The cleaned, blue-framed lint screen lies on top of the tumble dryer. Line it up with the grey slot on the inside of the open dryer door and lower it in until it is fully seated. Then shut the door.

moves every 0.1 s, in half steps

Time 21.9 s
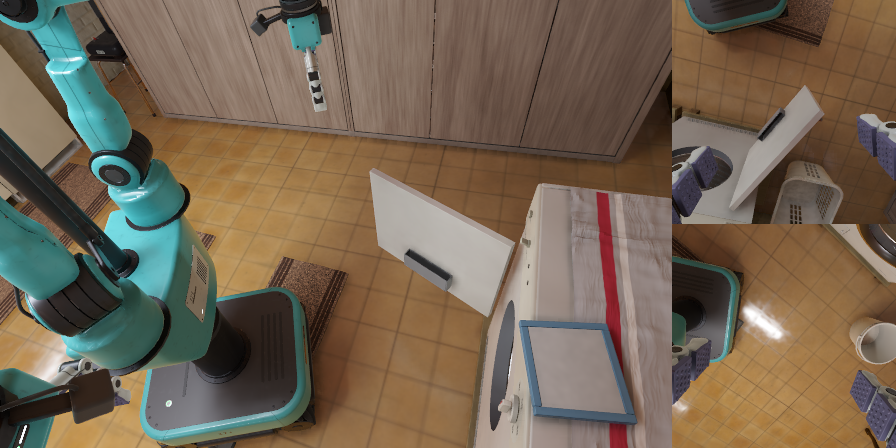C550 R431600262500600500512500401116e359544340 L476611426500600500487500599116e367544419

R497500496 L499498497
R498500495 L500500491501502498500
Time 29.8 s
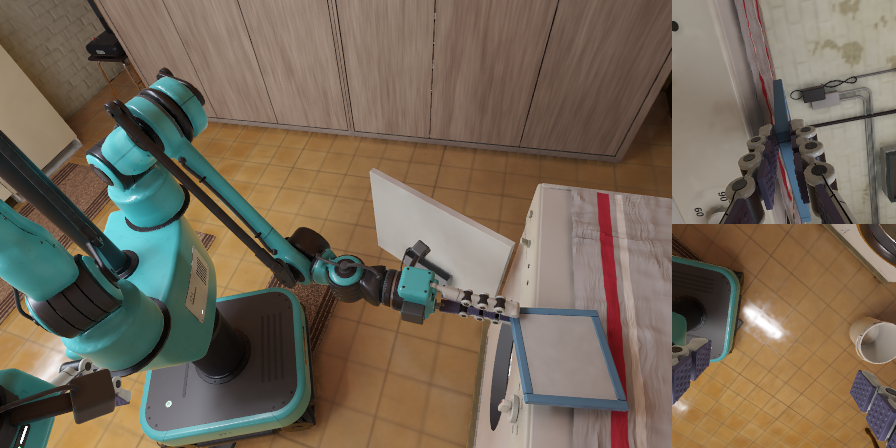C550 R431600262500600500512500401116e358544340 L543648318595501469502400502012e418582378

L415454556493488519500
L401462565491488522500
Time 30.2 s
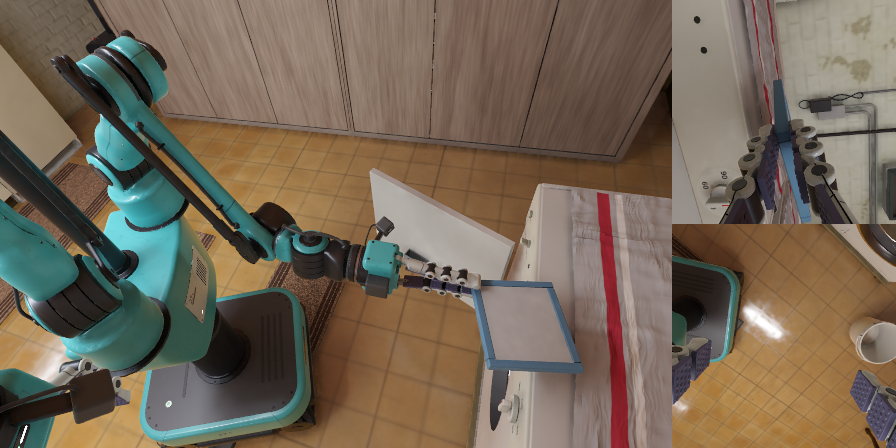C550 R431600262500600500512500401116e358544340 L529641328596511475513401507012e406567384

L395482578490484529500
L407496581490482529500
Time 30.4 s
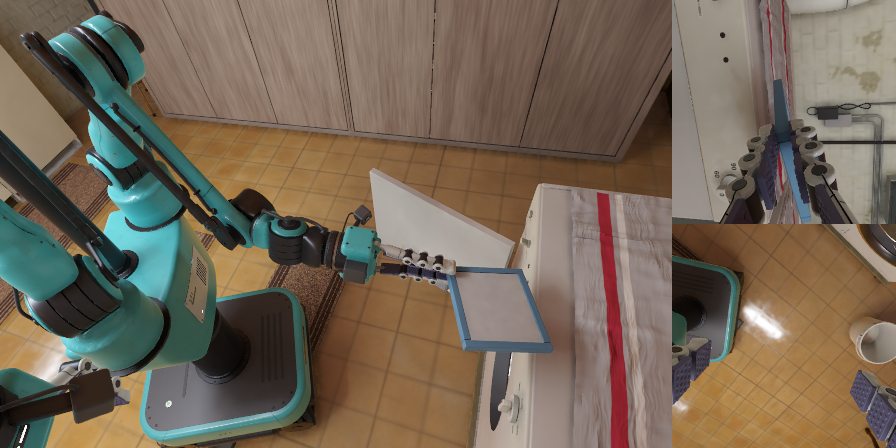C550 R431600262500600500512500401116e358544340 L521639334596518479520403510012e399560388

L422510587490482531500
L441534589488480534500
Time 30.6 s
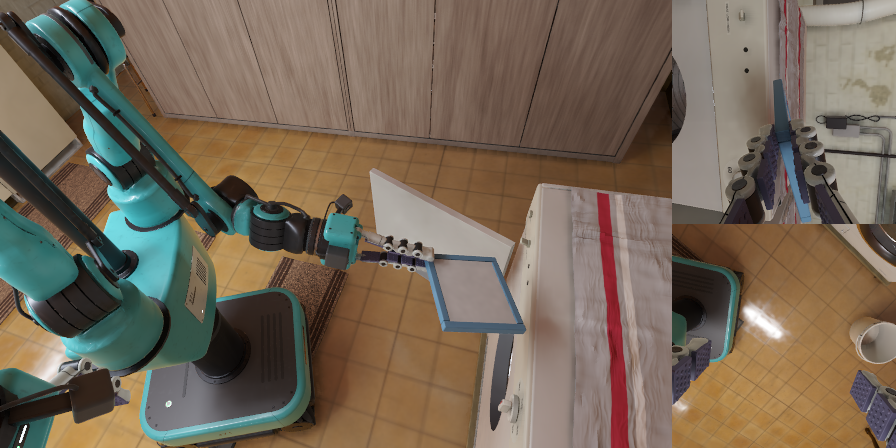C550 R431600262500600500512500401116e358544340 L514640341595525482528405514012e393556392

L460554592489480537500
L477572593488478539500
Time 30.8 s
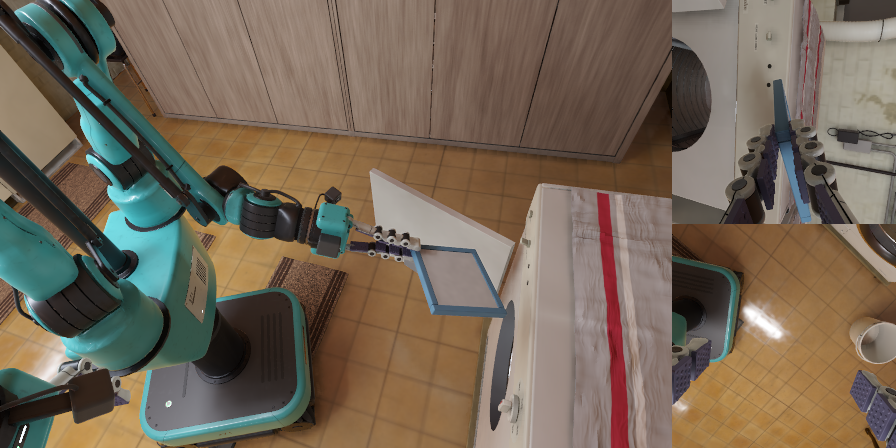C550 R431600262500600500512500401116e358544340 L510643349593534487536409519012e391553395

L487584596488478539500
L495592598487476540500
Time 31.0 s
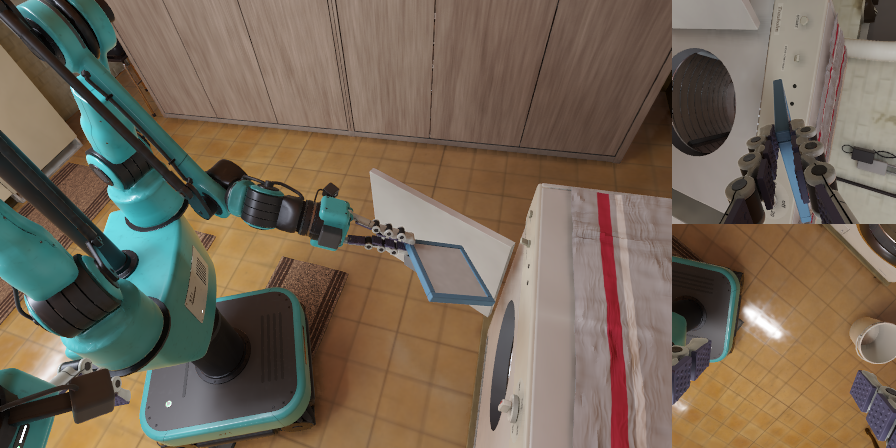C550 R431600262500600500512500401116e358544340 L509650356590543491544413524012e391553397

L497594598487476540500
L497596598487476540500
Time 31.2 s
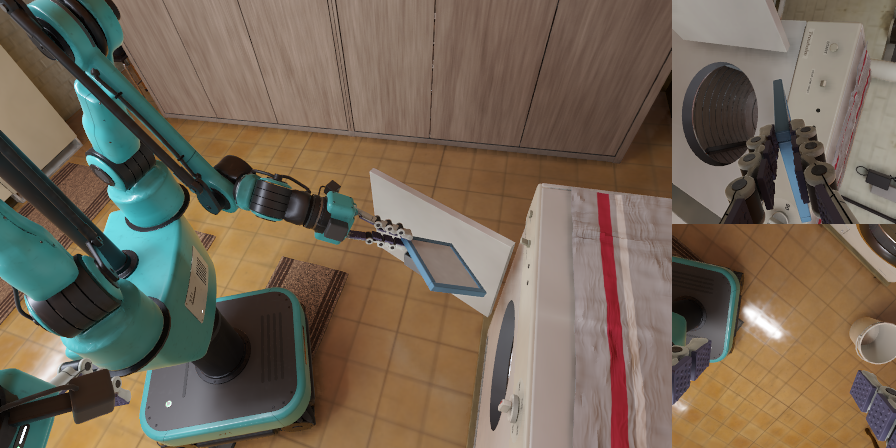C550 R431600262500600500512500401116e358544340 L509658365585552494552420530012e393554398

L495596598487478540500
L495594598487478540500
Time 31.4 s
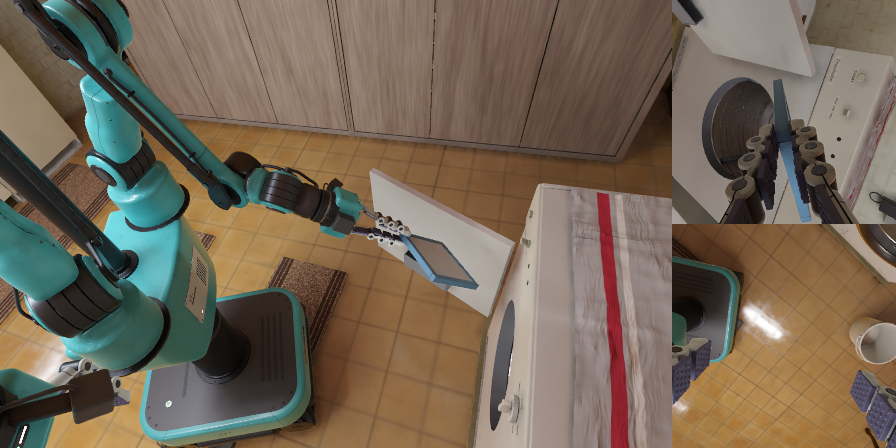C550 R431600262500600500512500401116e358544340 L509663370581559497556425535012e397555400

L495594598487478540500
L495594598487476540500
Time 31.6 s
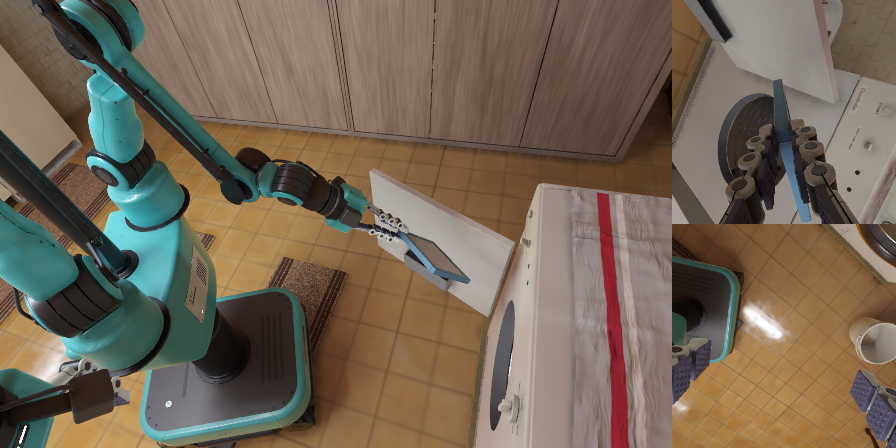C550 R431600262500600500512500401116e358544340 L509673380572570499563435543012e400557402

L497594598487476540500
L497594598487476540500
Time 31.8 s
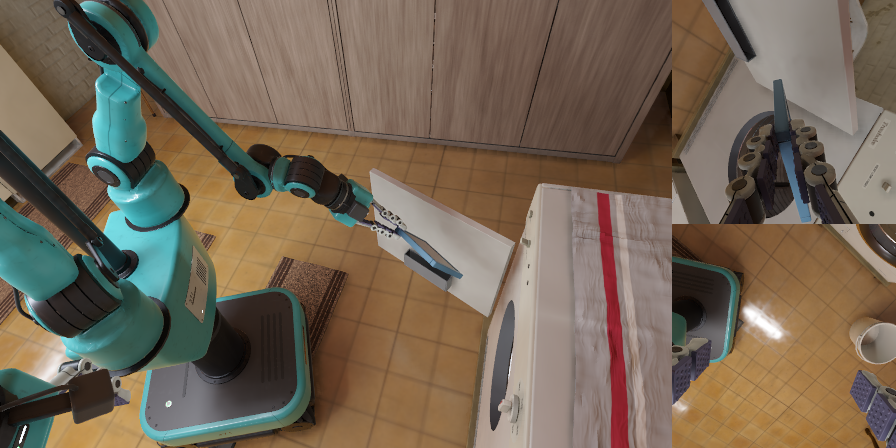C550 R431600262500600500512500401116e358544340 L508681388564577501567444549012e405559404

L497594597487478540500
L500594591488478539500
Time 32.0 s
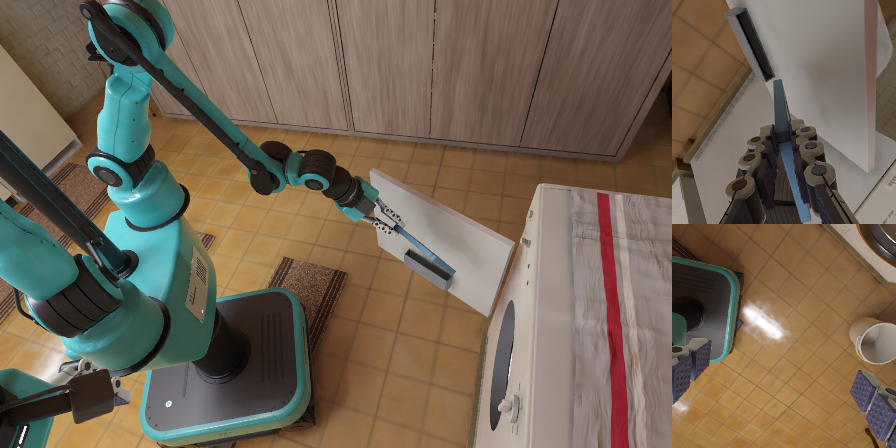C550 R431600262500600500512500401116e358544340 L508689396555584502569454555012e410562407

L505592580490480535500
L513590569490482533500
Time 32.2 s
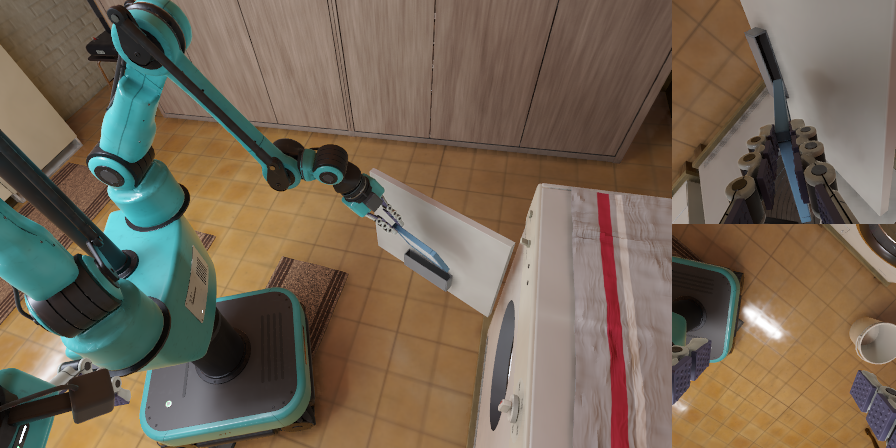C550 R431600262500600500512500401116e358544340 L508694402548588501570461559012e415566410

L520588554490484529500
L525580539493486523500
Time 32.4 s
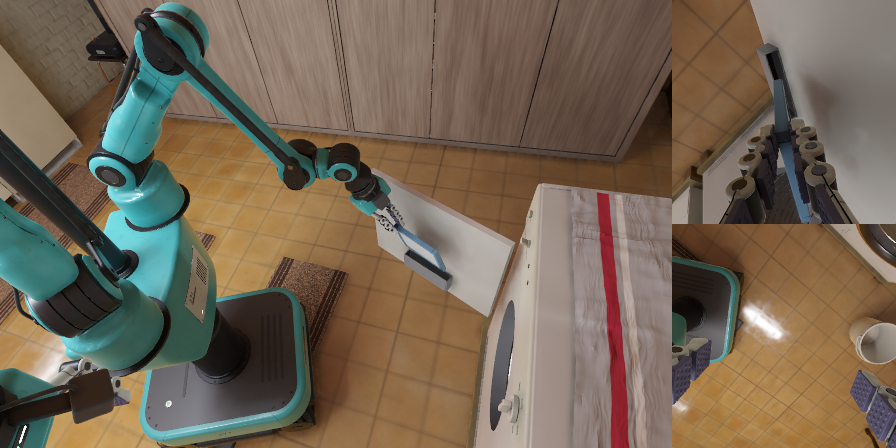C550 R431600262500600500512500401116e358544340 L510702407540592501570469564012e421572412

L527570527494488517500
L525554517496492513500
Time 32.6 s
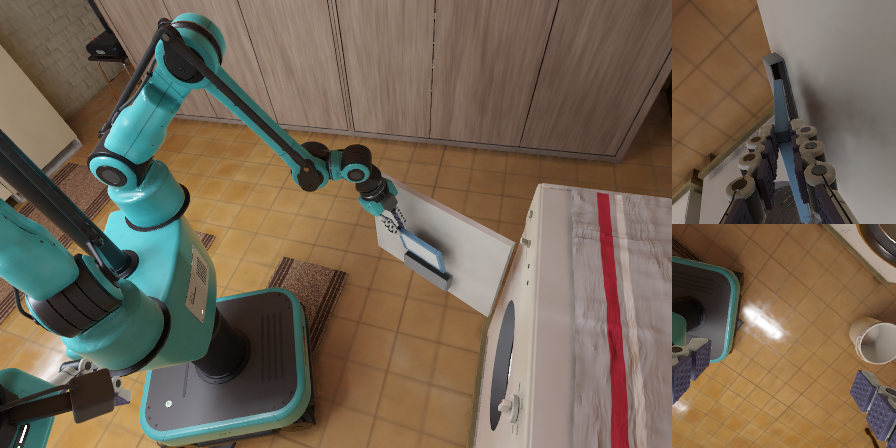C550 R431600262500600500512500401116e358544340 L512710411532595500570476568012e426577414

L519538511497494510500
L511522505
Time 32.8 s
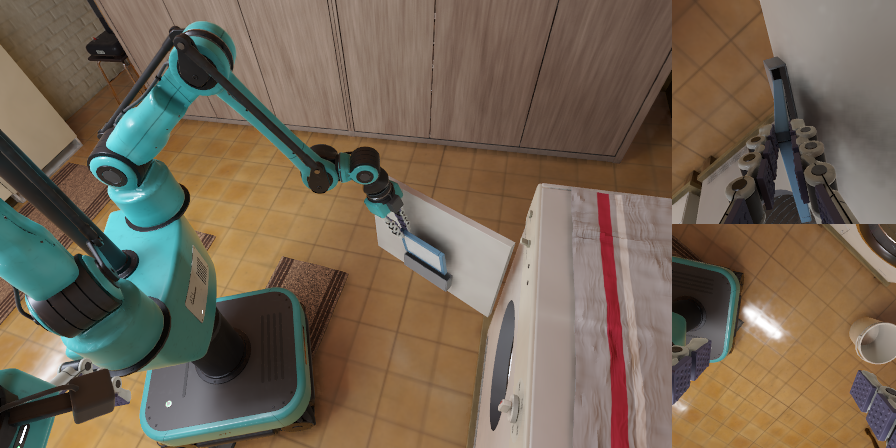C550 R431600262500600500512500401116e358544340 L514714412529596500569479569012e429581414

hold
hold
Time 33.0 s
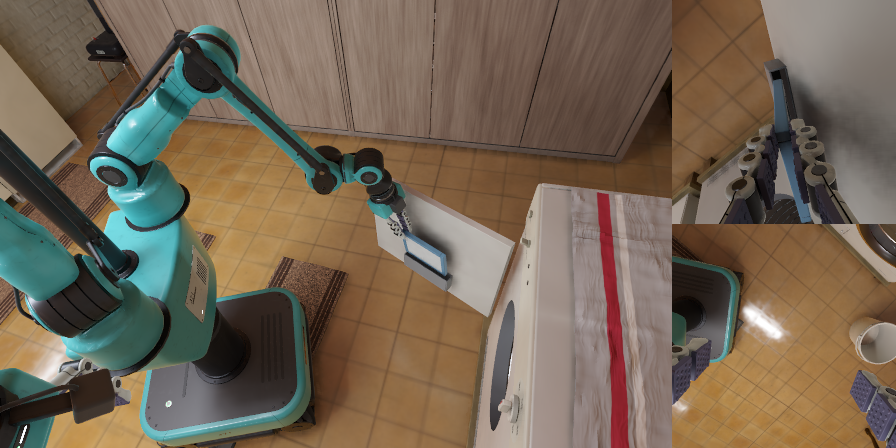C550 R431600262500600500512500401116e358544340 L515715413528596500569480570012e430582415

hold
hold
L501502498
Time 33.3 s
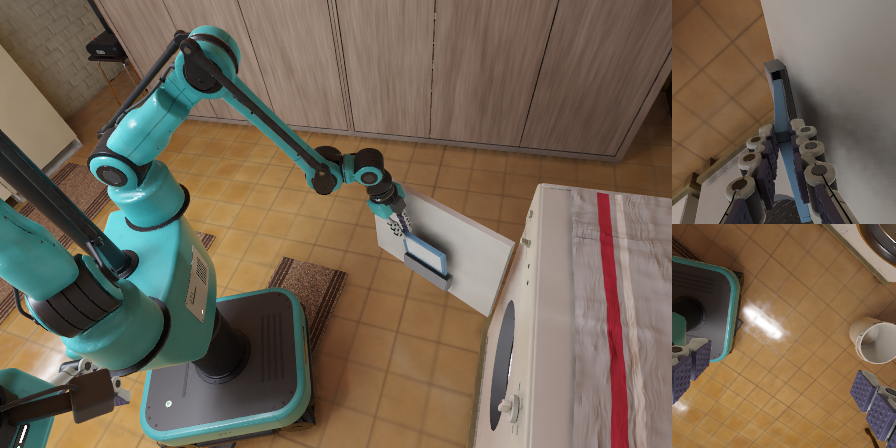C550 R431600262500600500512500401116e358544340 L515716413528596500569480570012e430582415

L502506501
L504512502499500497500
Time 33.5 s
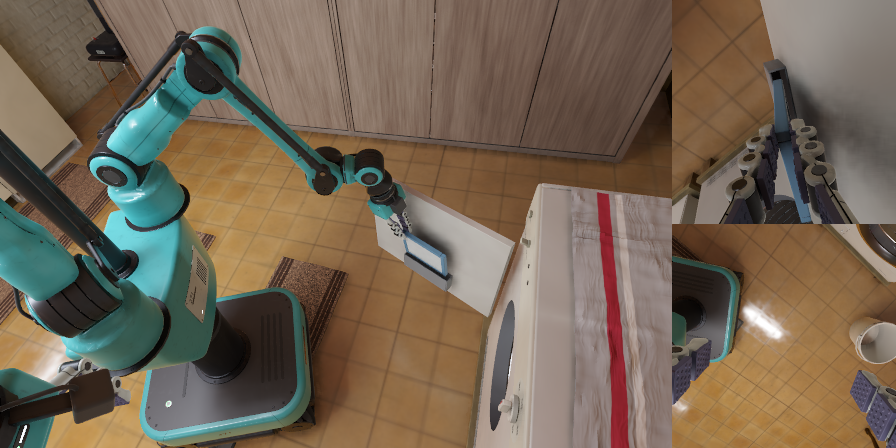C550 R431600262500600500512500401116e358544340 L515716413528596500569480570012e430583415

L505518504
L505522504
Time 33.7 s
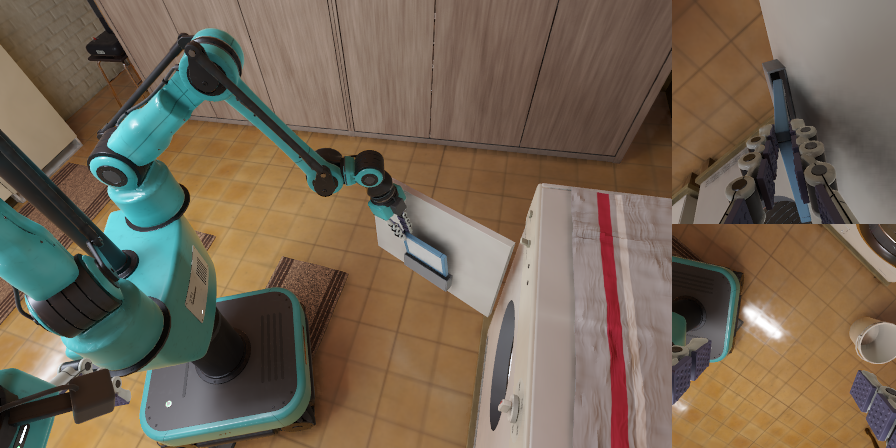C550 R431600262500600500512500401116e358544340 L516718413529596500569480570012e431584415

L505524504
L505526504
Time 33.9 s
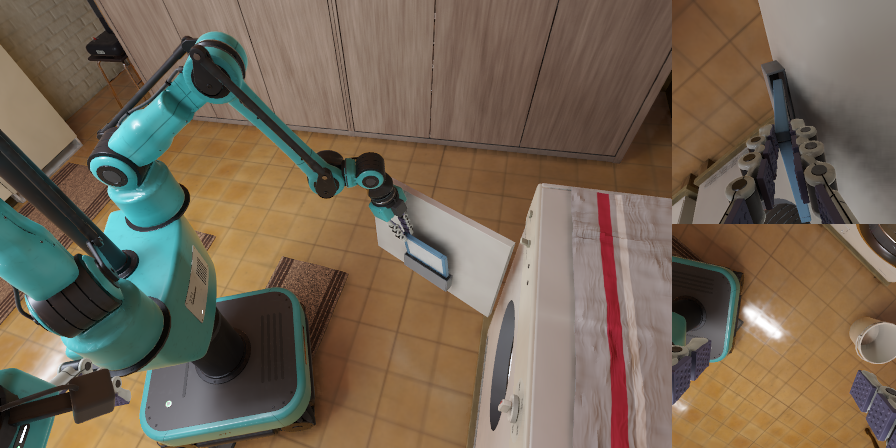C550 R431600262500600500512500401116e358544340 L516720414529596499569480570012e432586415

L503528504497500501500
L503532504
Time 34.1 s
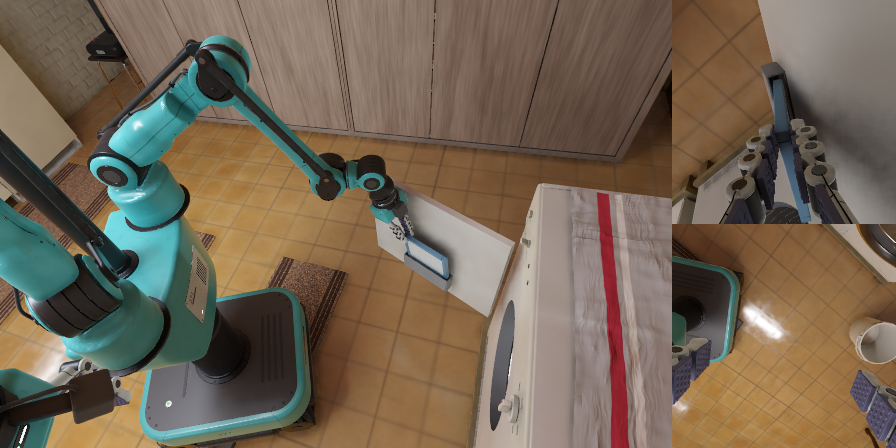C550 R431600262500600500512500401116e358544340 L516722414529596499569480570012e433588415

L503534504496500503500
L504534502
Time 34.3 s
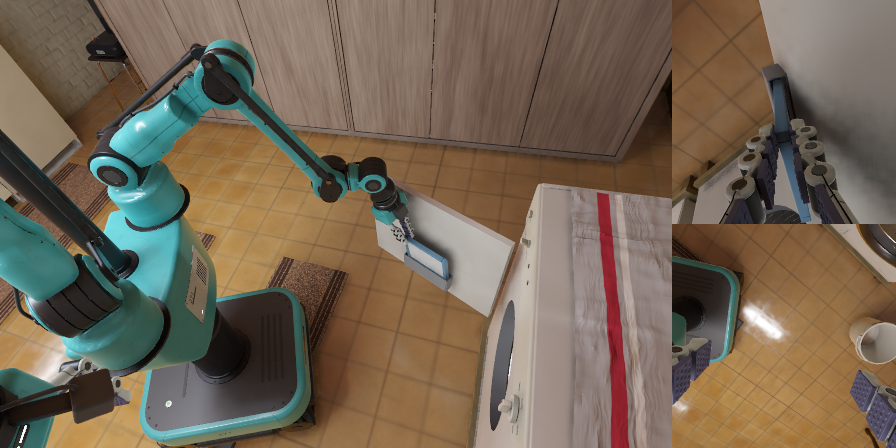C550 R431600262500600500512500401116e358544340 L517726415528596498569481570012e434590416

L504534502
L504534502499500502500
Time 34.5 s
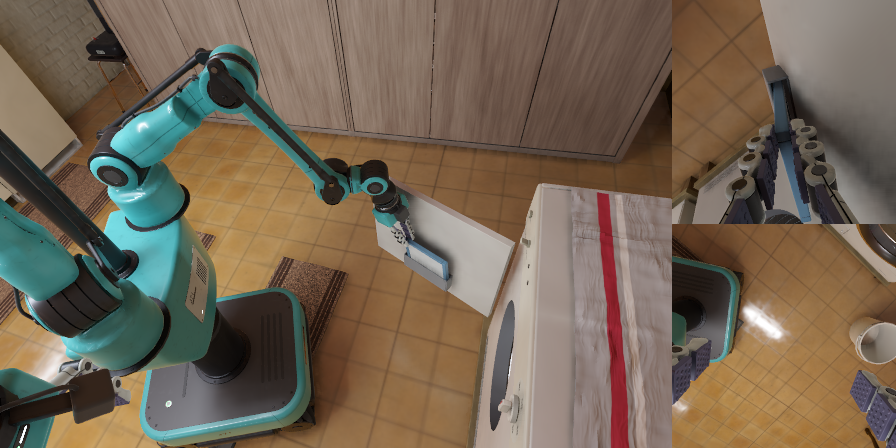C550 R431600262500600500512500401116e358544340 L517728415528596498569482570012e436593416

L503534504
L503530504496500503500
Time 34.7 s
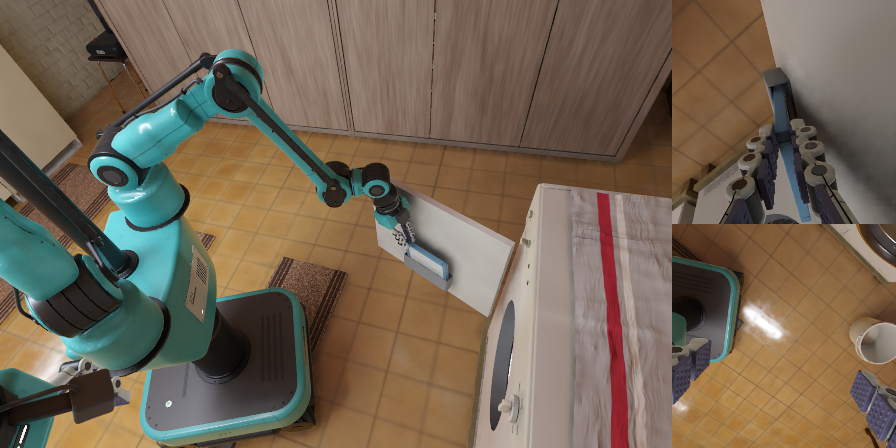C550 R431600262500600500512500401116e358544340 L517731415527596498569482570012e437595417

L501526503
L502518501
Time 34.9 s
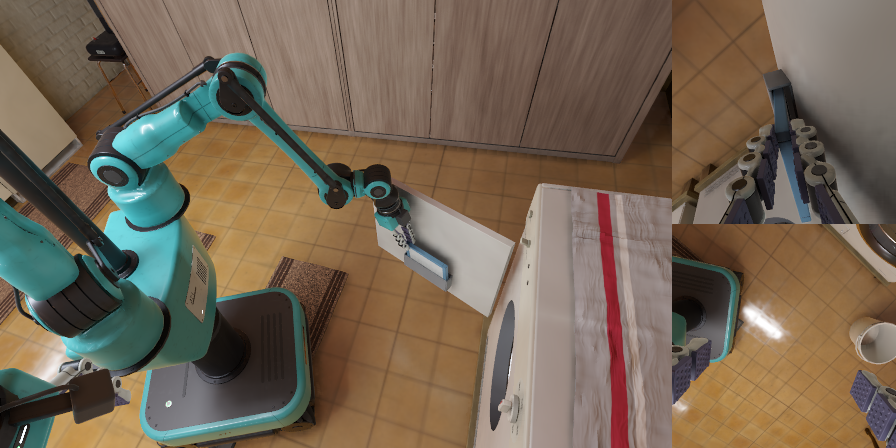C550 R431600262500600500512500401116e358544340 L518734416526596496569484570012e438598417

L502512501
L500506500
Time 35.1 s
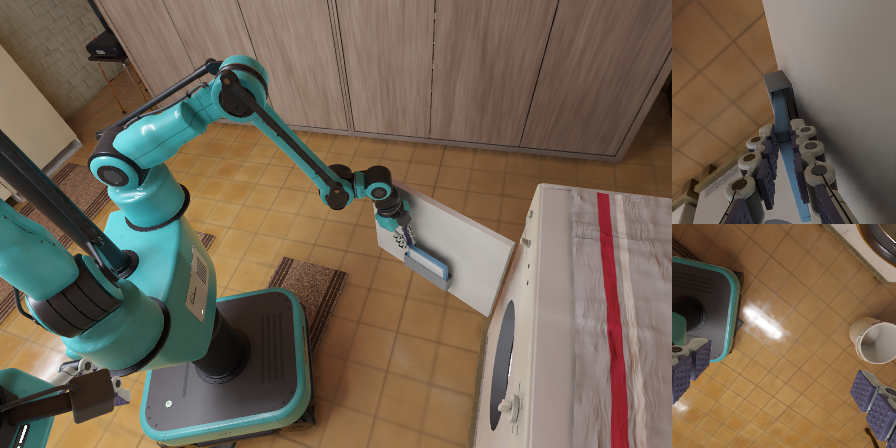C550 R431600262500600500512500401116e358544340 L518735416526596496569484571012e438599417

hold
hold
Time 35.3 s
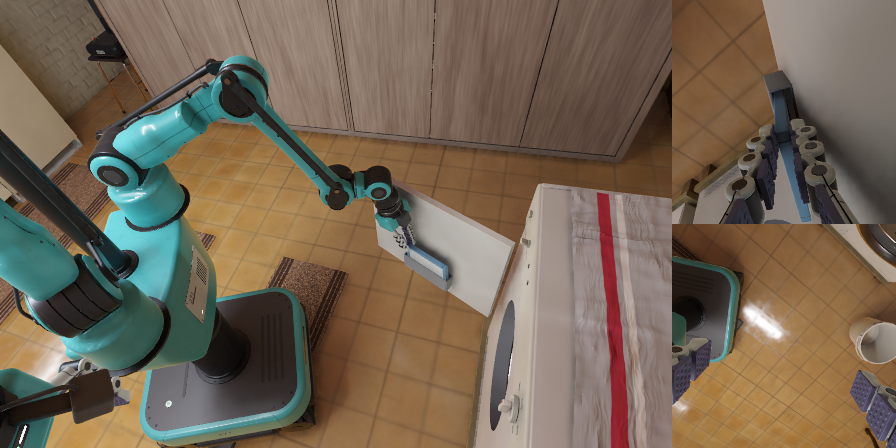C550 R431600262500600500512500401116e358544340 L518735416526596496569484571012e439599417

L499500497502500501510
L497500496502500501509
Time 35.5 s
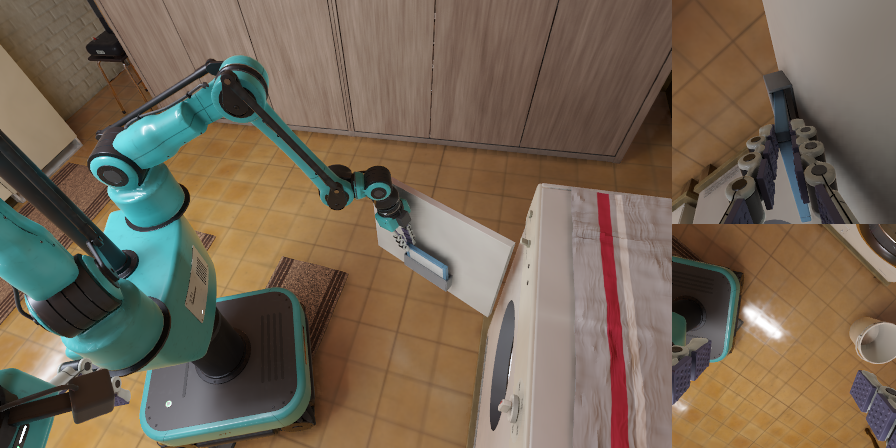C550 R431600262500600500512500401116e358544340 L518735416526596496569484570016e439599417

L495492496
L492480498
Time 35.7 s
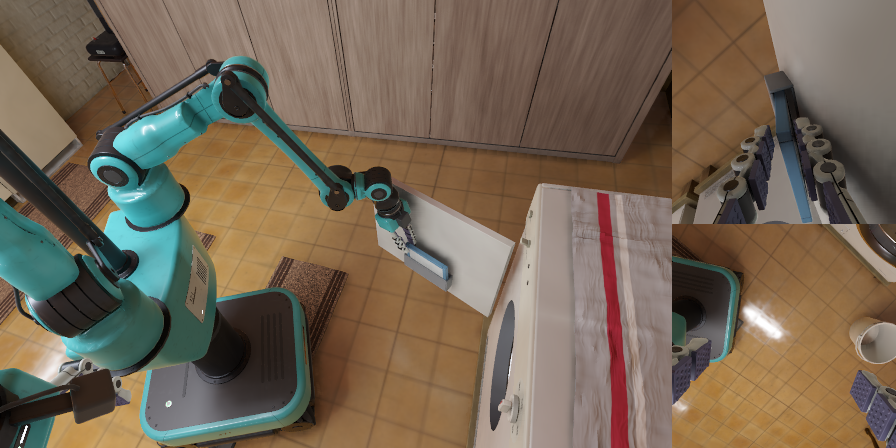C550 R431600262500600500512500401116e358544340 L518735415526597497569484570021e439599417

L489462499
L487448500499498502497
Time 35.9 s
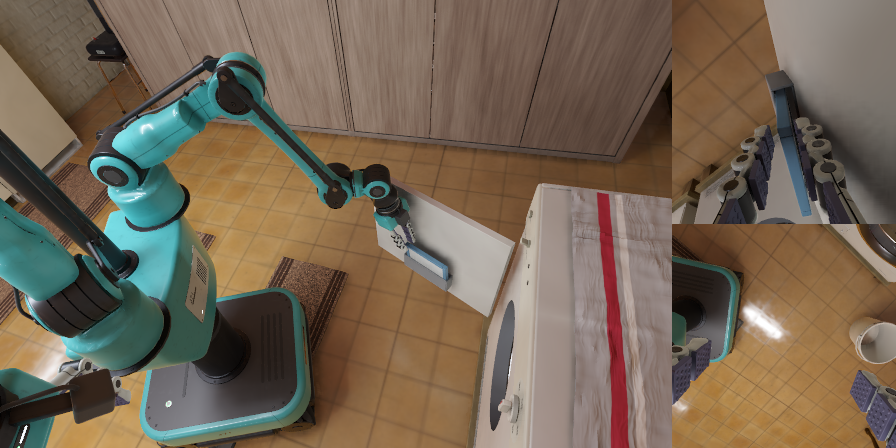C550 R431600262500600500512500401116e358544340 L517732415526597497569484570019e438597417

L484428501500498504500
L480410504503498508496
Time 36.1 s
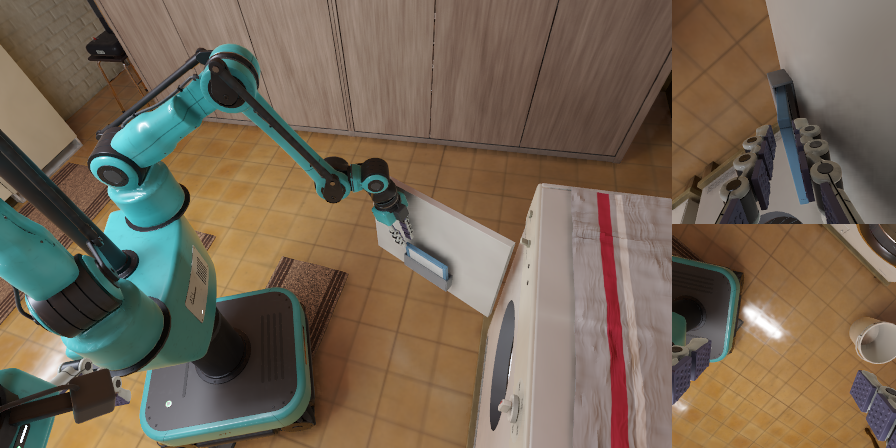C550 R431600262500600500512500401116e358544340 L516727416525597497569485571016e436593417

L479392506505500509500
L479382507505500512496
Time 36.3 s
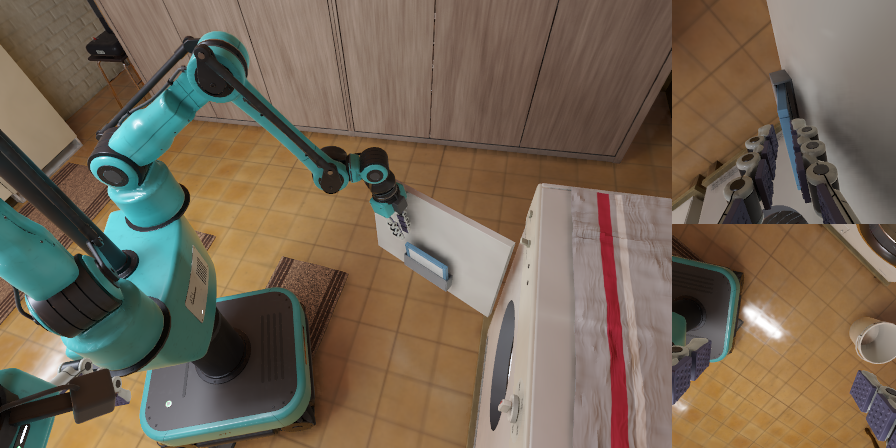C550 R431600262500600500512500401116e358544340 L514718416522598498569486571012e432587417

L480374508506500514500
L480372508506498516500
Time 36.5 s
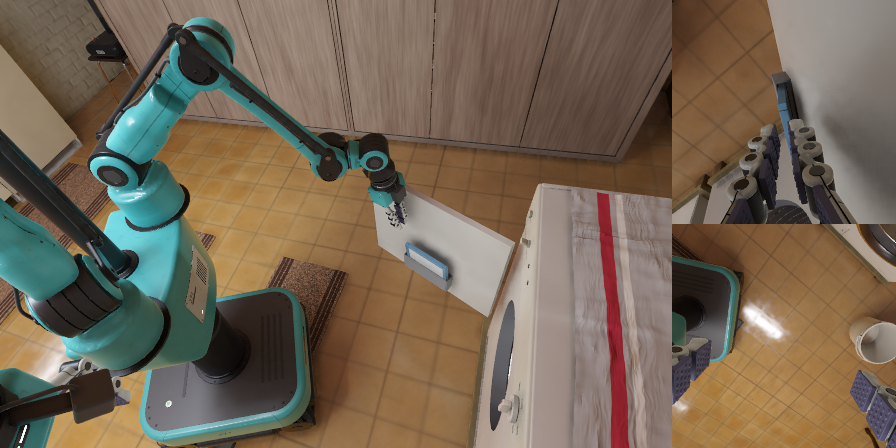C550 R431600262500600500512500401116e358544340 L513711417519598499569487571010e428580417

L480370508506498516497
L480370508506498514490
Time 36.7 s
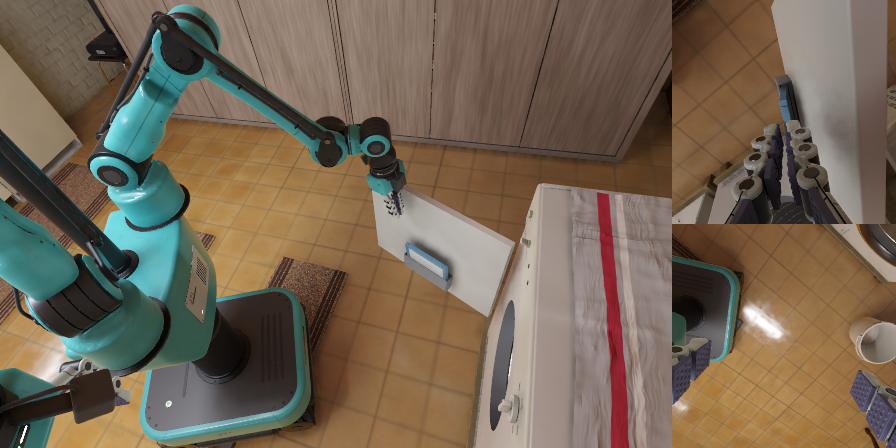C550 R431600262500600500512500401116e358544340 L512701418515599501570489571005e423574417

L484376514506500514500
L490388524506500514500
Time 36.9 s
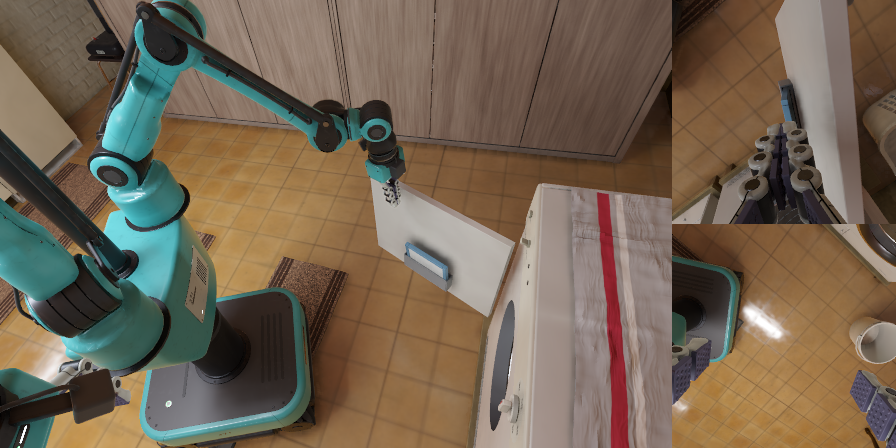C550 R431600262500600500512500401116e358544340 L510688419510599503570491571000e418569417

L503412544503500512500
L516436563501498512500
